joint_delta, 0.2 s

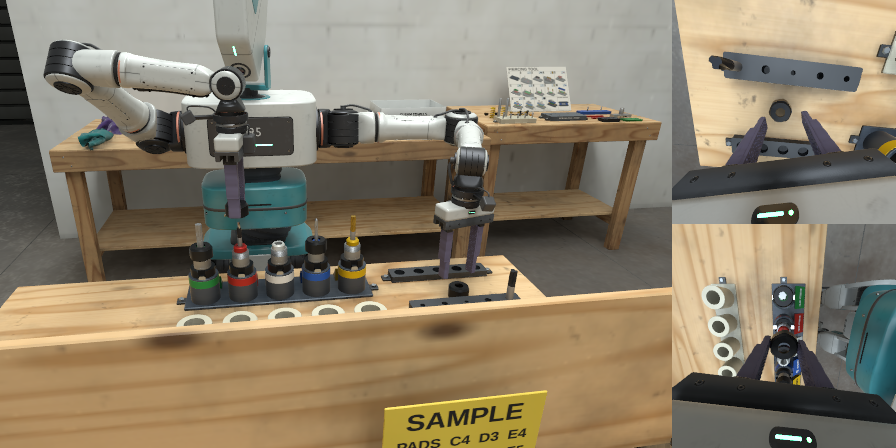R joints 127 20 -100 110 -56 83 3, 333 -33 226, 0 0 -100, -99 14 0, 50. L joints 98 85 -100 106 -89 89 -144, 383 460 69, -1 0 -100, 26 -96 0, 64. Torso joints 328. Base. Camera 1347 31 611, -91 14 -39, 14 99 1

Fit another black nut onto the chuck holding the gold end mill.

R501500500500500501500490 L484504493493487475509500 B500500500
